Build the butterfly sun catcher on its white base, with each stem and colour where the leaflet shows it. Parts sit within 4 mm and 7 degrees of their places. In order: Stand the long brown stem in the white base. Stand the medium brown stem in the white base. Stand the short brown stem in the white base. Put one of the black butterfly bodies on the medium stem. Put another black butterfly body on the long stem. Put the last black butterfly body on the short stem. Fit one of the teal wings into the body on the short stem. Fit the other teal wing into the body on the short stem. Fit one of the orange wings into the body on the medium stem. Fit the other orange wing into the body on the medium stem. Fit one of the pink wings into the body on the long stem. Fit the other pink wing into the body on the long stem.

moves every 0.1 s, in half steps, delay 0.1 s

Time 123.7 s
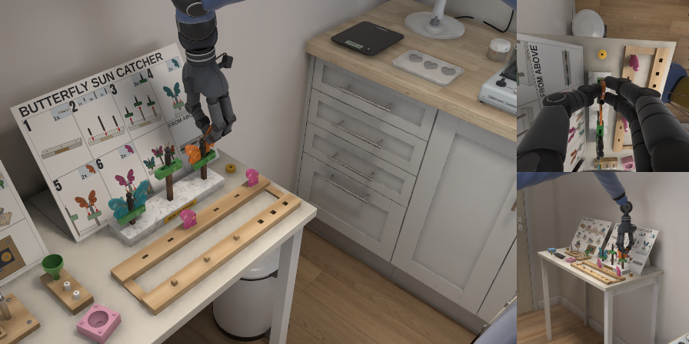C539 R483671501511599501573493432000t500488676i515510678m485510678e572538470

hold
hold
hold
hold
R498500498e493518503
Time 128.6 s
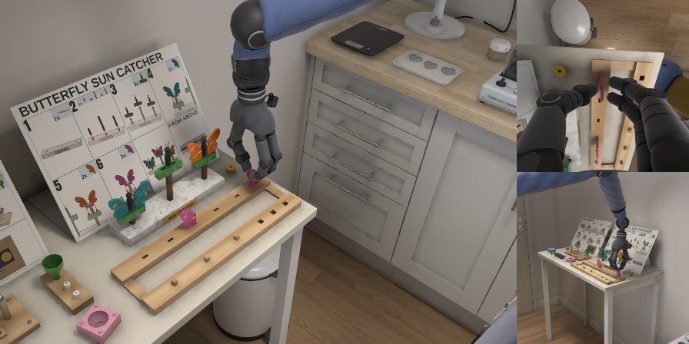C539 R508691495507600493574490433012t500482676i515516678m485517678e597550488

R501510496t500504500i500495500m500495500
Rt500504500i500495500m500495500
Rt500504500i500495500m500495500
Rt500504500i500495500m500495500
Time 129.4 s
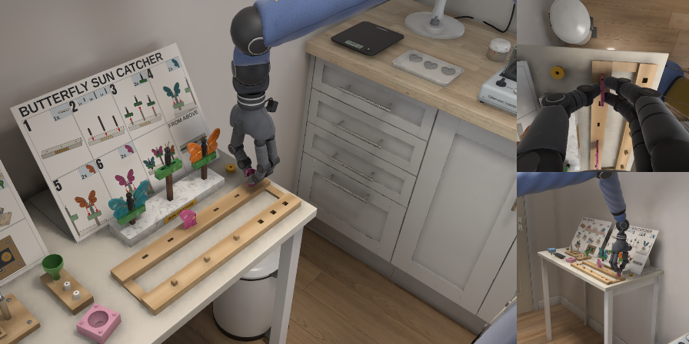C539 R508692495507600493574491433000t500487676i515510677m485510677e597551488

R498470498502514500500t500510496m500493497
R498470498502530498500
R495468497504552499500
R489466494504568499500
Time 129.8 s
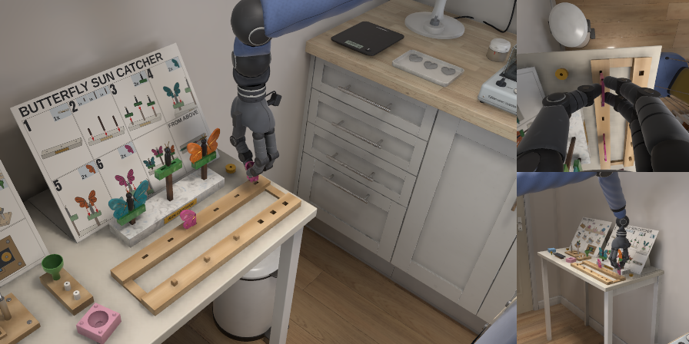C539 R507686495506600494558492419000t500488676i515510678m485510677e600550489

R484464490504578499500e507514506
R478464489506582499500e500510502
R470462486506582499500
R463462482504582499500
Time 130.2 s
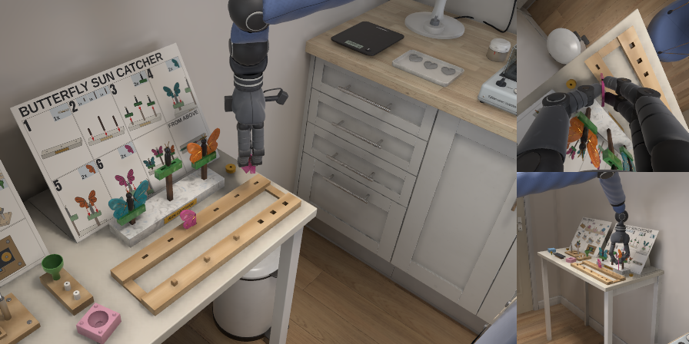C539 R503679493503600495502495400000t500488676i515510678m485510677e601551490

R457462481504584499500
R453462480506584499500e464506488
R451464479506582499500e454478476
R452466477504582499500e454476474
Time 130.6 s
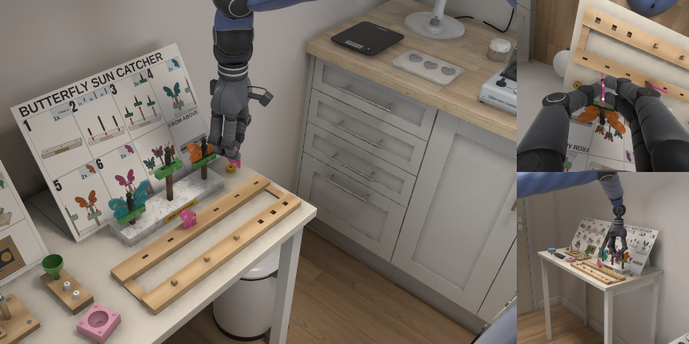C539 R493671490502600498443499418000t500488676i515510678m485510677e595551487

R454468478504584501500e462482478
R457472483503584503500e470498486
R458474485501582504500e469492483
R460478485501582504500e471494484
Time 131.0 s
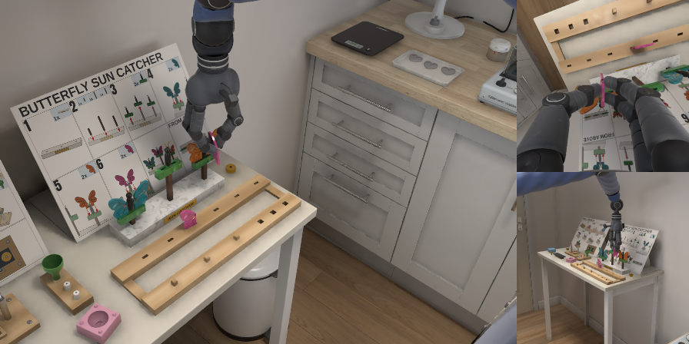C539 R484666487500600499406500466000t500488676i515510678m485510677e588547483

R460478485503584505500e471494484
R464482486501584504500e471494484
R468484489501582504500e474506488
R469488491501582504500e474508488
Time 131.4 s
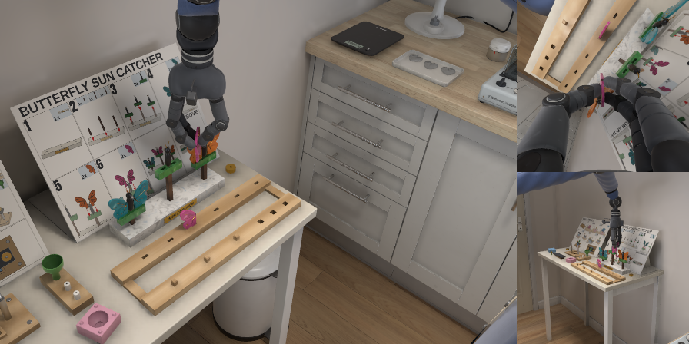C539 R475662485498600501404498526000t500488676i515510678m485510677e583545480

R475492495501578504500e474502486
R478492497503566503500e476508489
R478500499502540502500e473516490
R475504503
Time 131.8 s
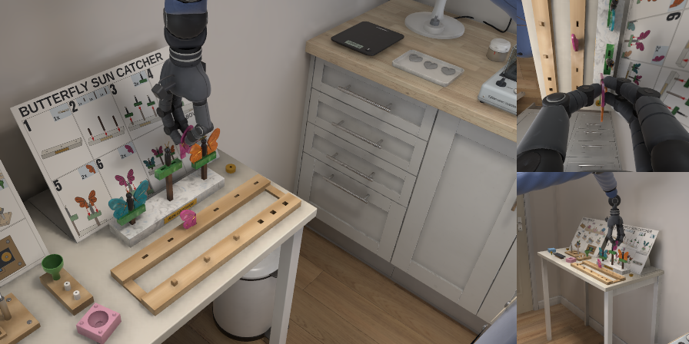C539 R470662485497600503426496567000t500488676i515510678m485510677e578546477

hold
R494498499502500500500
hold
hold
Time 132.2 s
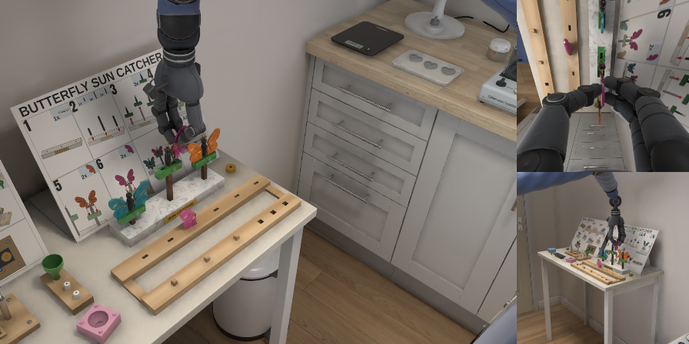C539 R468662485497600504427495568000t500488676i515510678m485510677e576547477

R496500491
R492502488
R491504486
R492504488
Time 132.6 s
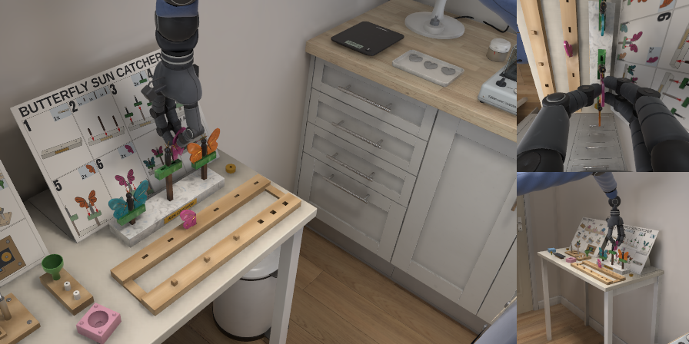C539 R467663484497600504426495568000t500488676i515510678m485510677e575547476

R496502491
R499498496
hold
hold
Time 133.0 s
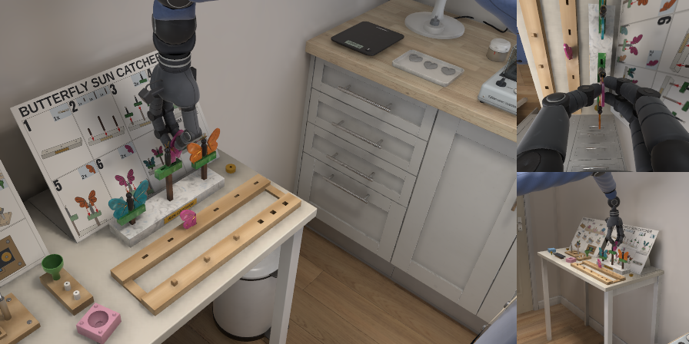C539 R467663483497600504426495568000t500488676i515510678m485510677e575548476

hold
R498500498
R498502498
R498504498
R499504496
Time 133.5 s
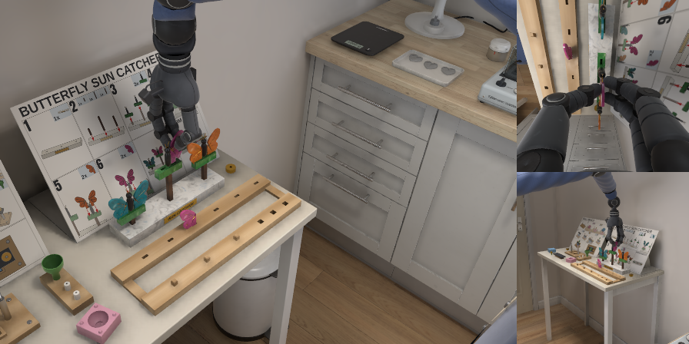C539 R466664483497600504426495568000t500488676i515510678m485510677e574548476

R501504496
R501504496502500502500
R503506497501502506500
R503506497500502508500
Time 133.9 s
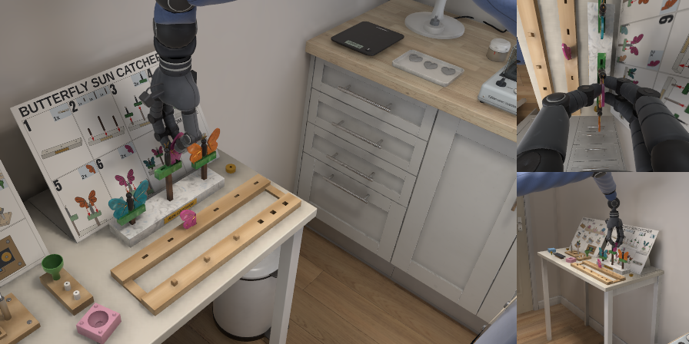C539 R467666483495600504427494568000t500488676i515510678m485510677e576549477

R502506498
R503506497500500502500
R500504498500500502500
R498500498
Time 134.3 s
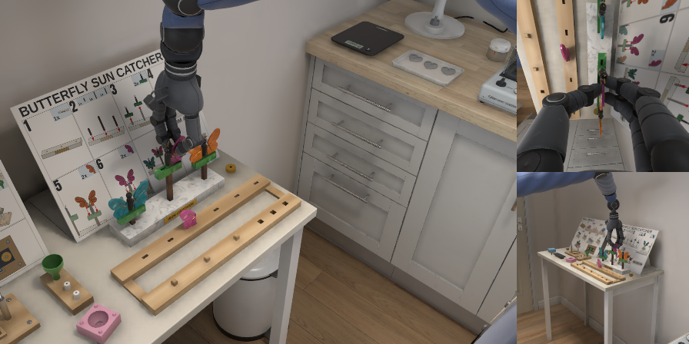C539 R467667483492600504427492568000t500488676i515510678m485510677e579551479

hold
hold
Rt500507497i500494497m500495498
R498494498t500502499i500498499m500498499
Rt500499500i500501500m500501500
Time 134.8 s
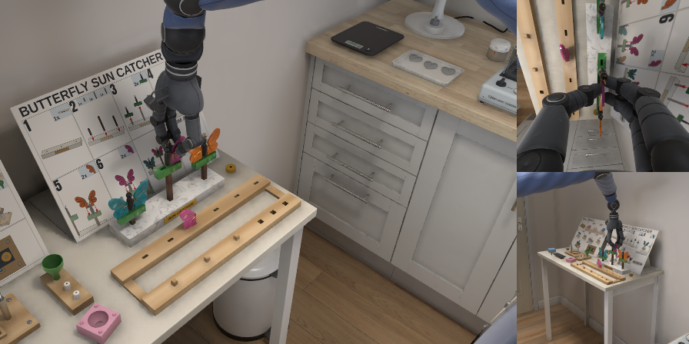C539 R467667483492600504427491568000t500487676i515510678m485510677e579551479

R501494496t500498500i500502500m500502500
R501486496t500497500i500503500m500503500
R501472496498500502500t500496500i500504500m500504500
R506454491490500510500t500494500i500507500m500506500
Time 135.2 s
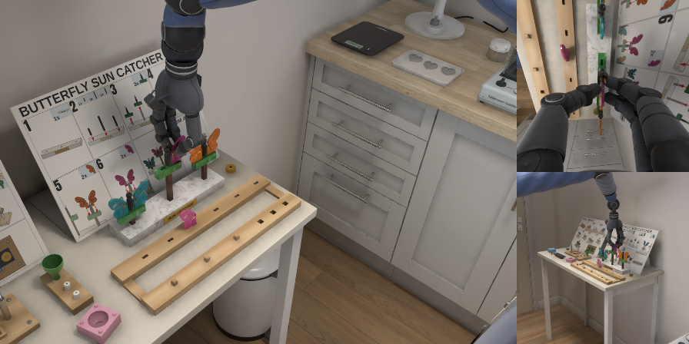C539 R467665483492600504427491568005t500484676i515512678m485513678e580550480

R512444480480500518500t500496500i500506500m500506500e576500539
R525454460470500526500e605520555
R534472438465500531500
R535494432465500531500
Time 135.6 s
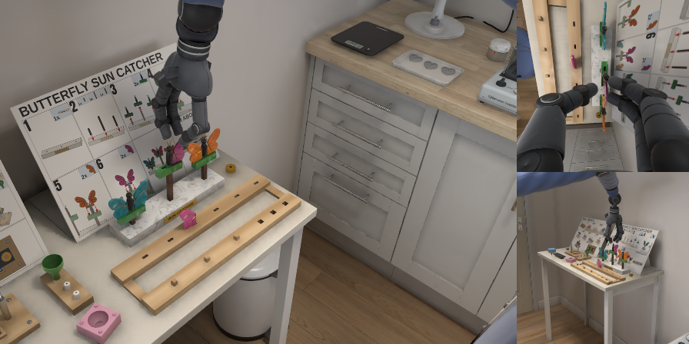C539 R470656477477597489429491570016t500480676i515519678m485519678e601553490

R529512439465500531500
R523536448462500533500
R519556459462500535500e613638538
R516572471464500533500e597640525
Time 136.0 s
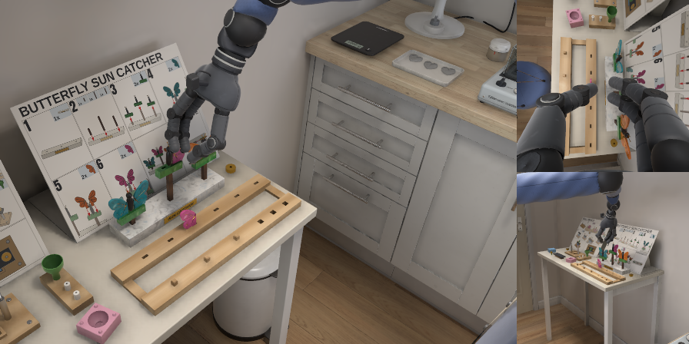C539 R475660465456583467431492572017t500480676i515519678m485519678e624576499

R510576480467500530500e575636512
R507582485472500525500e557630502
R504578489477500522500e546610495
R504562493482500517500
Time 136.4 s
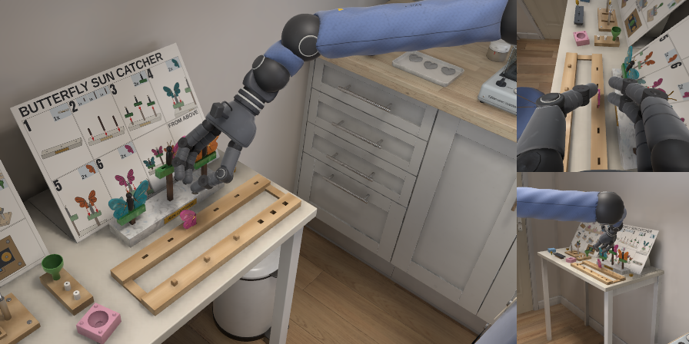C539 R477675461442565451432495573017t500480676i515519678m485519678e637600500

R501540496489500512500
R501518496
R501506496
hold
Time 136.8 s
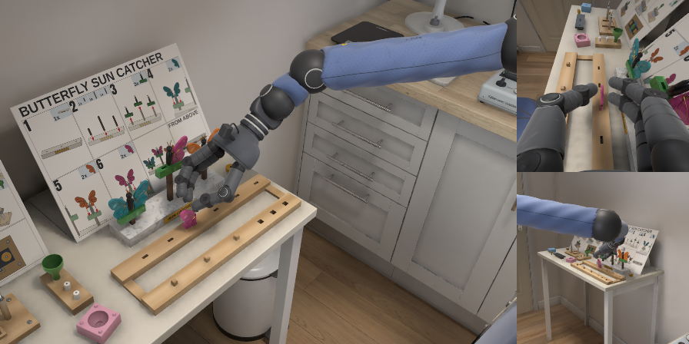C539 R477683461438557447433495574017t500480676i515519678m485519678e639607500

hold
R496510499498498500500
R494524499497496497500
R492538498497494497500
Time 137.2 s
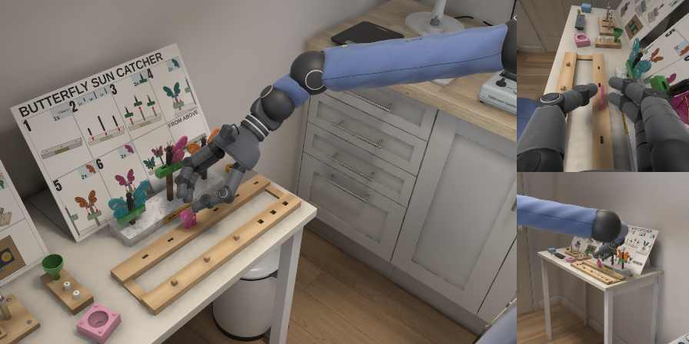C539 R477685461438557446432496573017t500480676i515519678m485519678e637608499

R491542494t500503500i500496500m500497500
R493538492498498500500t500504500i500495500m500496500
R495528493e484512497
R497514495t500504500i500495500m500496500e490506498
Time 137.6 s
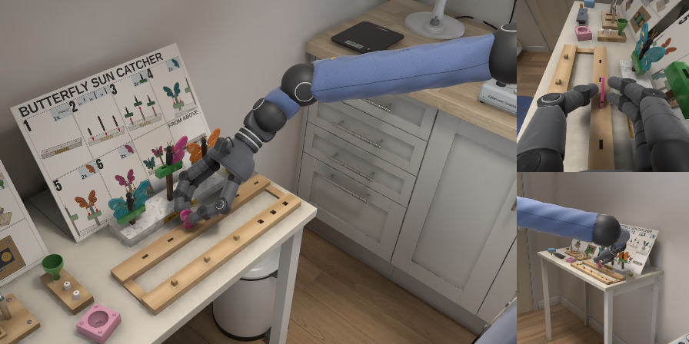C539 R476693460440556443430498571011t500483676i515515678m485517678e634612498

Rt500504500i500495500m500496500
Ri500495500m500496500
R500498498t500504500i500495500m500496500
Rt500499501i500500499m500496501
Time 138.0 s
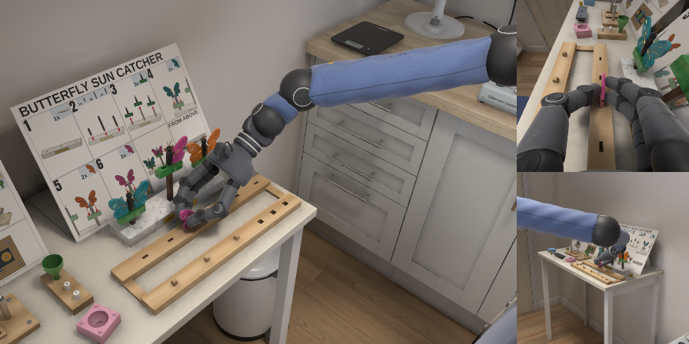C539 R475694460440556443430498571003t500486676i515511678m485512678e633613498

R500496498t500499500i500501499m500496500
R500486498t500502499i500497499m500499499
R498474498t500508497i500493499m500497498
R498456498t500512495i500491497m500494497
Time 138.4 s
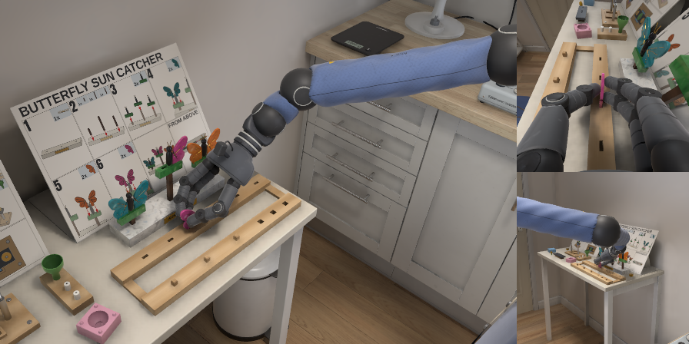C539 R476693460440556443430498571002t500485677i515510678m485510678e634612498

R498440498t500513495i500491497m500492497
R498418500i500491496e507460508
R496402501500498502500t500511495e507452508
R491392504e505450505
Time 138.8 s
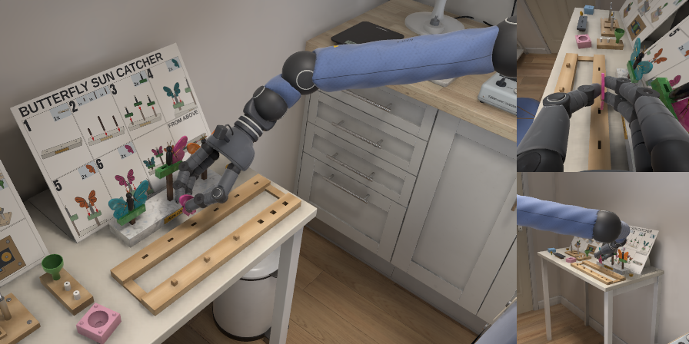C539 R475679460440556443430498572000t500488676i515509678m485510678e636604500

R484394507498498502500e493452505
R473402513495498503500e485460501
R461418520495498503500
R447450530497498503500
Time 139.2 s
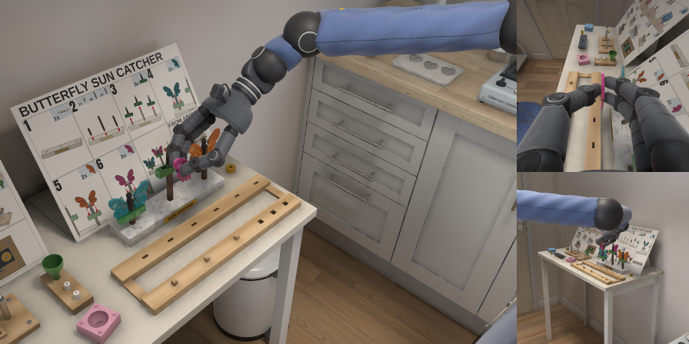C539 R471658463439554441429498571000t500488676i515509678m485510678e633595501

R437482536
R445520535497500503500
R460540532e457518491
R481544523500500502500e473518492
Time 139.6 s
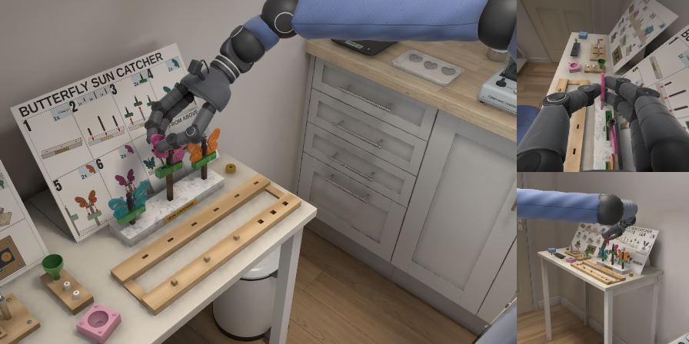C539 R460657471439551440429498570000t500488676i515509678m485510678e622596499

R494530511
R503518503
R502504500
hold
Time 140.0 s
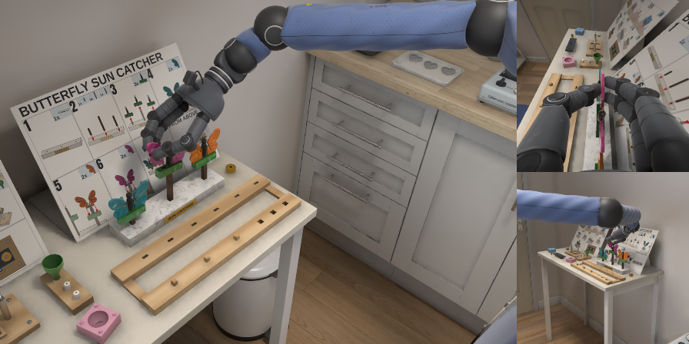C539 R458662474439551439429497570000t500488676i515509678m485510678e620597498

hold
R502502498
R506506499
R508508502
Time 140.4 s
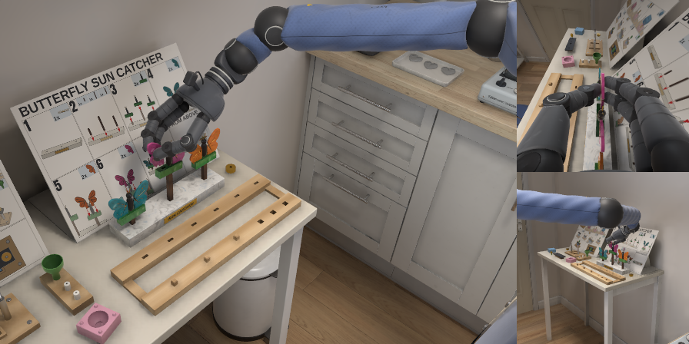C539 R459663474439551440429497570000t500488676i515509678m485510678e621598498

R506506501
R502502498500500502500
hold
R498498498500500500500
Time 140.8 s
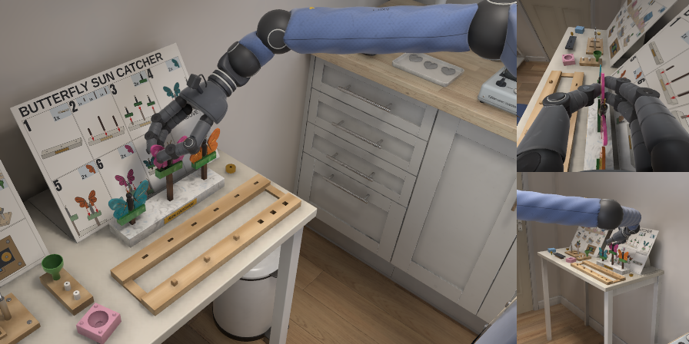C539 R460665475438550440429497570000t500488676i515509678m485510678e622599499

R498496498
hold
R499500496
R498502498t500510496i500490496
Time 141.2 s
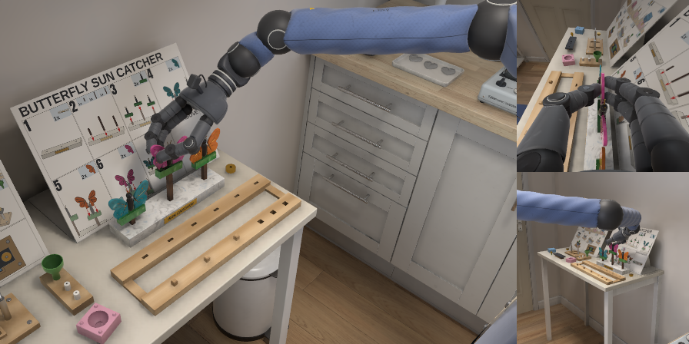C539 R460665475438550440429497570000t500488676i515509678m485510678e621599499

R498504498
R498504498
R499504496500504502500
R501504496497506503500
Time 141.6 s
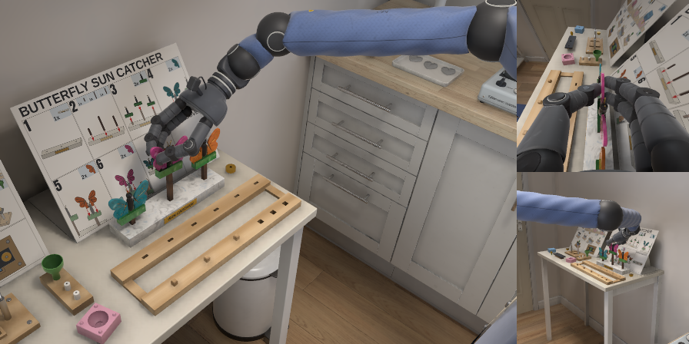C539 R459666475438550440430497571000t500487676i515509678m485510678e622601498

R503504497497508505500
R500504498497508505500
R499504496500504500500
R495504493504500493500
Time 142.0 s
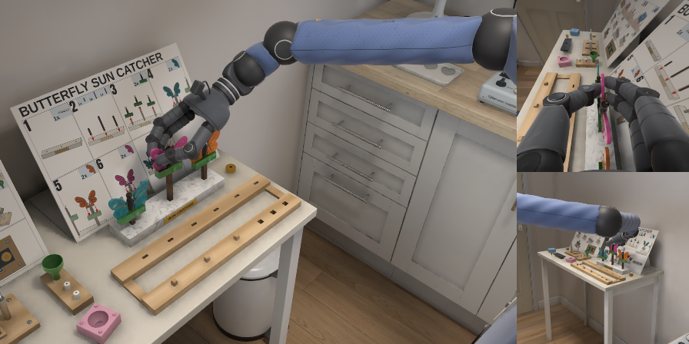C539 R460667475434548442433497574000t500487676i515509678m485510678e625605498

R493504492504500491500
R493504492504500491500
R497500495503500495500
hold
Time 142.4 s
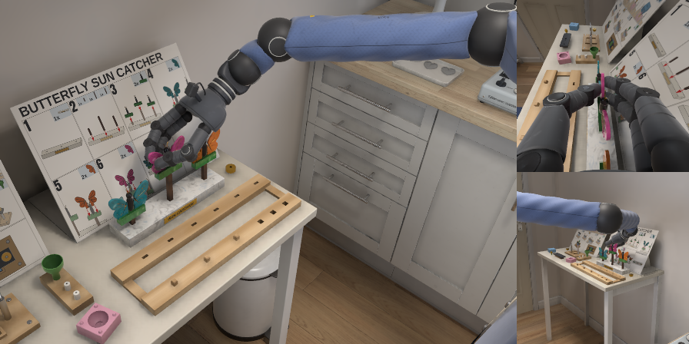C539 R458669474437553443433499574000t500487676i515509678m485510678e622602498

hold
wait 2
Rt500505498i500495498m500496498
R499496496t500499500i500499500m500499500
Rt500499500i500502500m500502500
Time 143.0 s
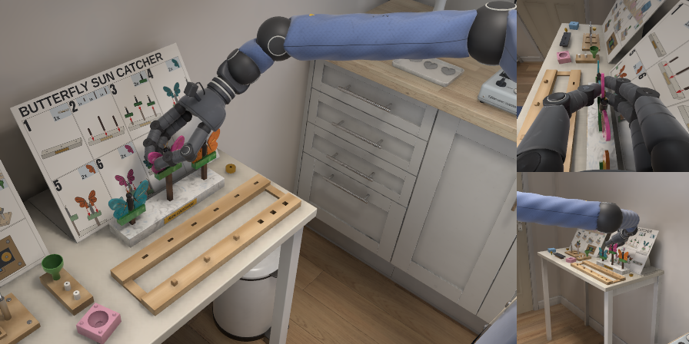C539 R459669474437553443433499574000t500487677i515509678m485510678e622602498

R501494496t500498500i500503500m500503500
R502488498t500497500i500504500m500504500
R505476503t500493500i500509500m500507500e502486502
R507454504504506501500t500495500e519474506
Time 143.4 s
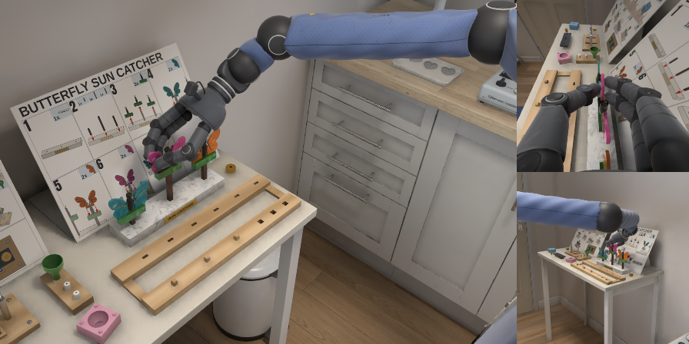C539 R459667474437553443433499574007t500484677i515513678m485514678e623600499

R510432500508512502500
R517414495514518503500i500502500
R525406489518524504500e559458512
R534420476522528503500
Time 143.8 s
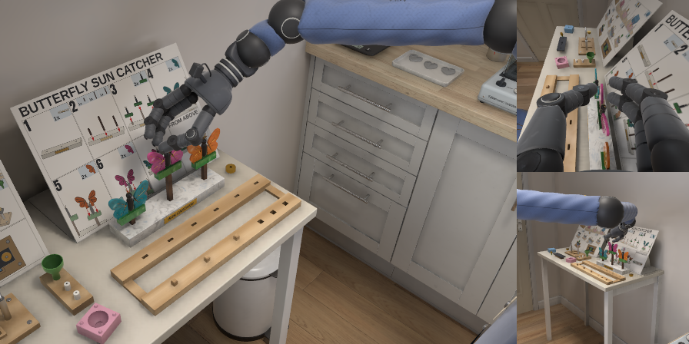C539 R462653475431556454441492580017t500479677i515519678m485519678e634592501

R541444462523530505500
R551484443523532505500
R557512434522532505500e557506502
R558534429520528504500
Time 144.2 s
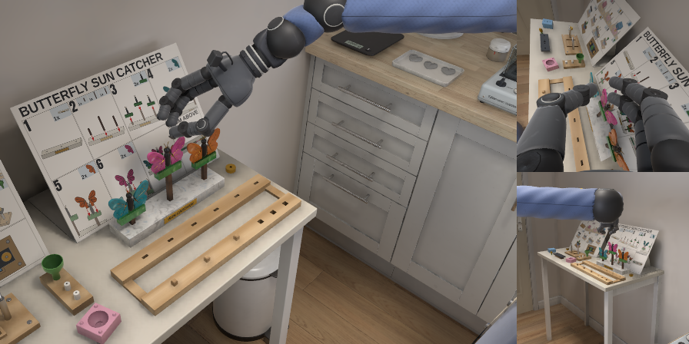C539 R472644467422559481461476589017t500479677i515519678m485519678e647589501

R556544430518522504500
R551546433514520503500e517530497
R545542440512518502500
R534530454510512500500
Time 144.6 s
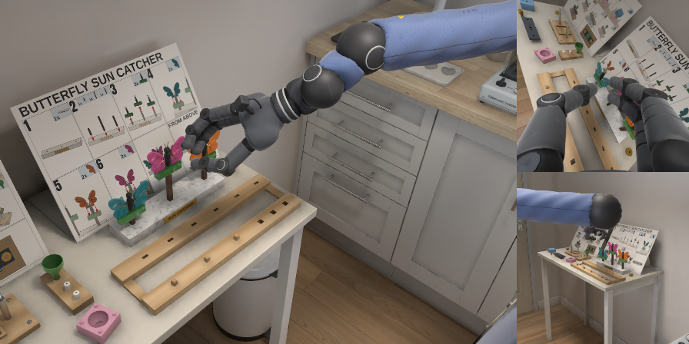C539 R483653453418558502477465591017t500479677i515519678m485519678e650595501

R521518470506508499500
R509508486
R502502492
hold
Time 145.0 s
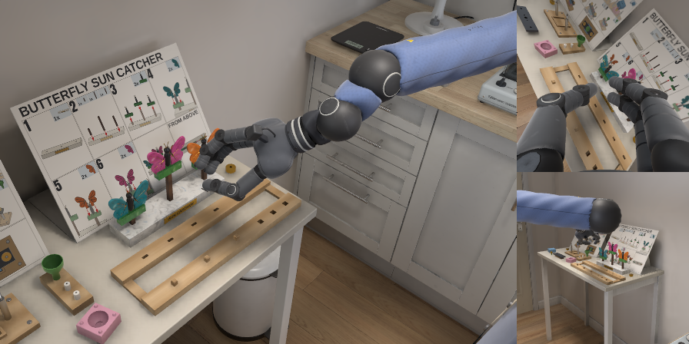C539 R487657449419557509482461590017t500479677i515519678m485519678e650597501

hold
hold
hold
hold
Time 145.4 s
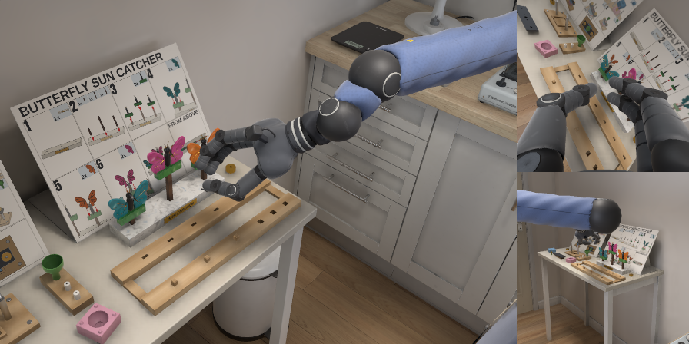C539 R487657449419558508482461590017t500479677i515519678m485519678e650597501

hold
hold
hold
hold
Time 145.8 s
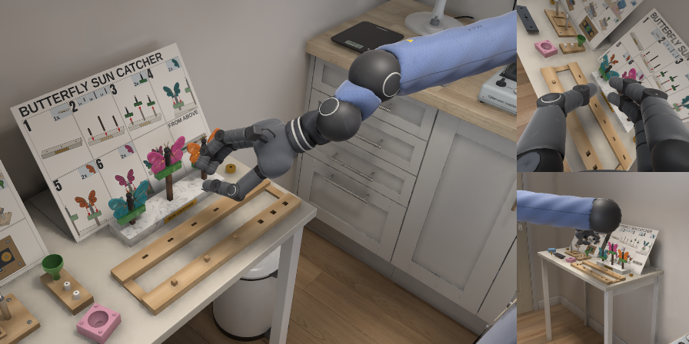C539 R487657449419558508482461590017t500479677i515519678m485519678e650597501

done
